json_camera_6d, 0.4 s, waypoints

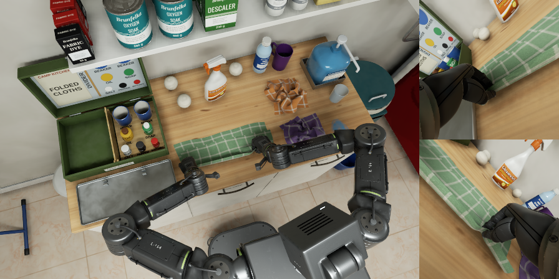R 194 41 1215, -3 33 95, -42 -86 29, 0, tips 12 34 105, 20 44 106, 1 43 106, -11 38 103, -23 40 92. L -73 119 1186, -2 33 94, 39 87 -29, 0, tips 14 -36 103, 17 -49 105, 3 -46 104, -11 -44 103, -23 -45 92. Base. Camera 2077, 1 -37 -93
{"right": {"position": [0.194, 0.041, 1.215], "rotation": [-0.907, 0.390, -0.160, -0.420, -0.861, 0.285], "gripper": 0.000, "thumb": [0.012, 0.034, 0.105], "index": [0.020, 0.044, 0.106], "middle": [0.001, 0.043, 0.106], "ring": [-0.011, 0.038, 0.103], "little": [-0.023, 0.040, 0.092]}, "left": {"position": [-0.073, 0.119, 1.186], "rotation": [0.920, -0.362, 0.148, 0.391, 0.872, -0.295], "gripper": 0.000, "thumb": [0.014, -0.036, 0.103], "index": [0.017, -0.049, 0.105], "middle": [0.003, -0.046, 0.104], "ring": [-0.011, -0.044, 0.103], "little": [-0.023, -0.045, 0.092]}, "base": [0.000, 0.000, 0.000]}

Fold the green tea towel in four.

{"right": {"position": [0.188, 0.030, 1.227], "rotation": [-0.907, 0.389, -0.163, -0.421, -0.860, 0.287], "gripper": 0.000, "thumb": [0.016, 0.060, 0.093], "index": [0.016, 0.028, 0.099], "middle": [0.004, 0.034, 0.101], "ring": [-0.011, 0.039, 0.103], "little": [-0.023, 0.041, 0.092]}, "left": {"position": [-0.080, 0.107, 1.196], "rotation": [0.922, -0.356, 0.151, 0.386, 0.872, -0.302], "gripper": 0.001, "thumb": [0.015, -0.054, 0.094], "index": [0.017, -0.038, 0.101], "middle": [0.004, -0.042, 0.102], "ring": [-0.011, -0.044, 0.102], "little": [-0.023, -0.046, 0.092]}, "base": [0.000, -0.001, 0.000]}
